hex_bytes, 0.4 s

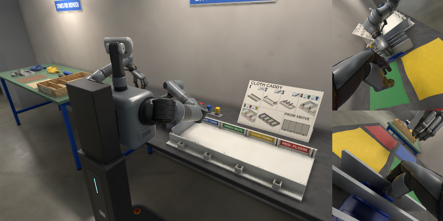R -38 662 1432, -1 100 0, -78 -1 63, 2, tips 17 36 124, 24 54 125, 6 54 125, -13 54 121. L -217 537 1561, 1 100 0, -88 1 47, 23, tips 17 -27 124, 25 -67 125, 6 -66 124, -14 -66 121. Base. Camera 728, -2 43 90, 100 4 0

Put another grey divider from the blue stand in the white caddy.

7FF8027B8800800800FFD8309027627F37587A680079E7D48007CC7DD800800800800800800C30800800800800800800800800800800800800800800800
